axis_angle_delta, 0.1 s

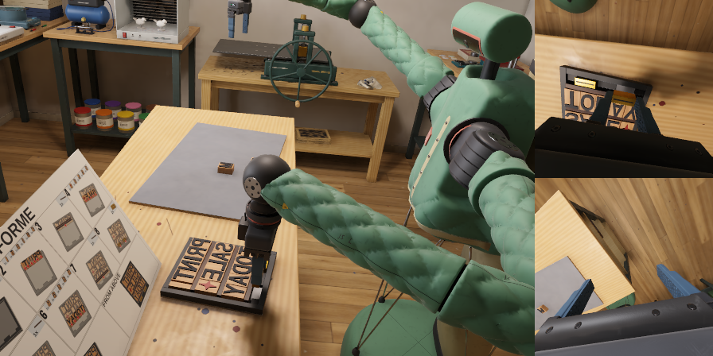R 857 -498 299, 0 0 -100, -22 -98 0, 110. L 546 586 65, 0 -1 -100, 0 100 -1, 39. Base. Camera 455 1272 652, 12 -87 -48, -98 -18 8

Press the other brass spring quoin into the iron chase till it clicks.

right position: 0.0 0.0 -0.1
left position: -0.2 0.5 -0.2; rotation: 0.98 0.03 0.20 0.1; gripper: 2.8
base: 0.0 0.0 0.0
